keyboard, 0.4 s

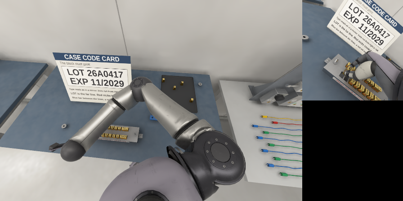R -294 551 145, -25 97 2, 9 1 100, 3, tips 13 27 105, 13 48 106, 6 37 55, -9 35 49. Base. Head -25 59. Camera 640, 0 86 51, 100 0 0

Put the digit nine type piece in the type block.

> a1 f7 s1 x3
